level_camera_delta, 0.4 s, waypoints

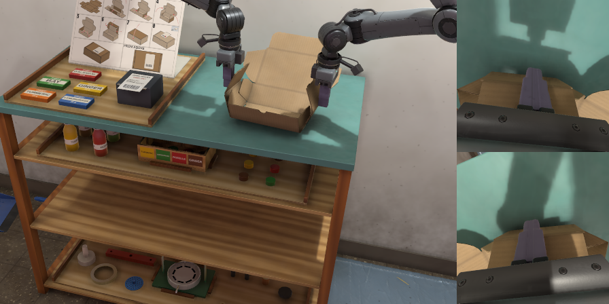R 308 767 1449, 0 100 0, -38 0 -93, 0. L 19 767 1566, 0 100 0, 37 0 93, 0. Base. Camera 860, 1 55 83, 100 -2 0

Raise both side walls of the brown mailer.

R462496515500500500501 L539496484500500500501 B500500500
